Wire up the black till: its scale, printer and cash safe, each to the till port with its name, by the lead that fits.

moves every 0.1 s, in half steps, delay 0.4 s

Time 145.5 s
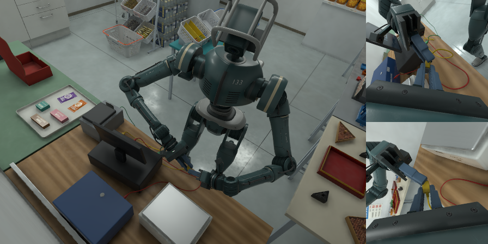C547 R534736392568550447432571481016e451691479 L534735387432550554568571520011e638713391

L505496493500500500507
L518490480
R498504498500504504500 L526484463502496496500
R498508496501512512500 L528480450507490489500
R497512494504520520500 L514480452512484484490
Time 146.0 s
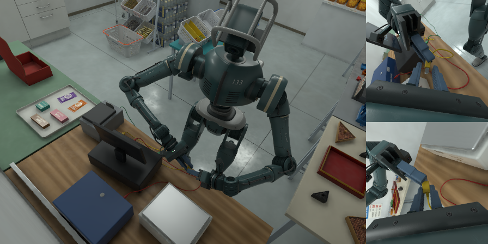C547 R534736392568550447432571480016e451691479 L534735387432550554568571520027e638713391

R493516493505528526500e528556511 L495488460516478480500
R487518490504534530500e537566508 L480494468517474476500
R480520488504542534500 L470500469521470471500
R480520486507546539500 L462502468522468469500
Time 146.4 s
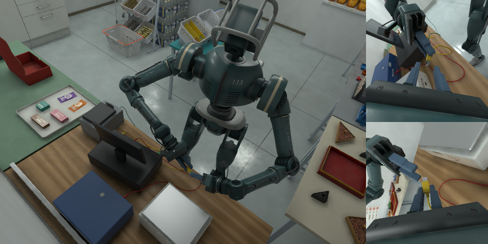C547 R534737392564553444429568483016e452692479 L538731380432551553570568524034e640710389

R480520488507548543500 L456506471524466467500
R479518491505548544500 L454510471524464465500
R479520494507548543500e569532437 L455512475524466465500
R481518496507546541500e570522433 L457512479522468467500
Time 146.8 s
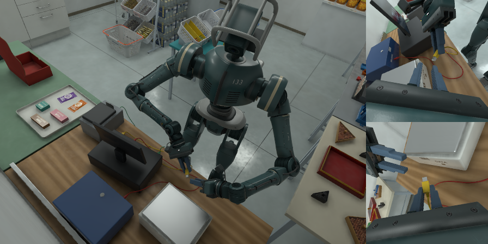C547 R532741390536567435414551505016e459704479 L535730372432556547573550546024e636707385

R486512498506538535500 L464510482519470474500
R490510499506532530500 L472508485515476478500
R492506501504520520500 L483504492508484485500
R496504500501510510500 L492502497505492491500
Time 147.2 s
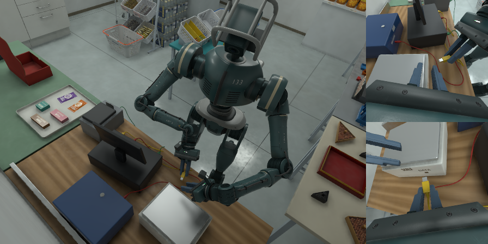C547 R527745388489575434411522539015e473713468 L525732366436565541567521571024e625704381

R498500500500504504500 L496500498
hold
R500500500
hold
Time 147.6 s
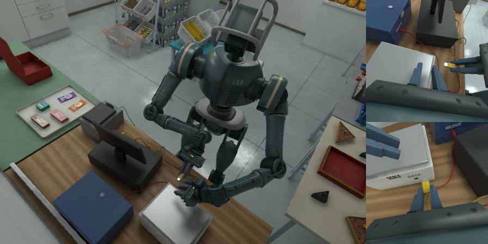C547 R525748388459571443420502560015e484716459 L519733362440571538555501583024e617701379

hold
R503508496 L502504500
R509518489 L502510500
R518532480 L502520500
R523546471498498502500 L502526500
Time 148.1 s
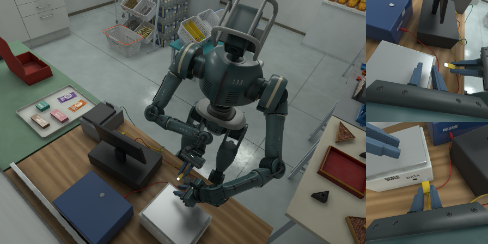C547 R525748388457571444421500561015e485716458 L519733362441571538554500584024e616701379

R520550465 L502524500
R514546464e526500485 L500516502
R507530471 L500508502
R500510484
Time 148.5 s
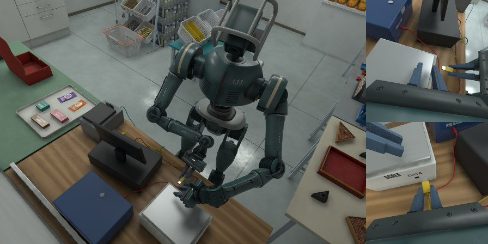C547 R527753385456570444421500561015e488717457 L519736362441571538554500584024e616702379

R497502494
hold
hold
hold
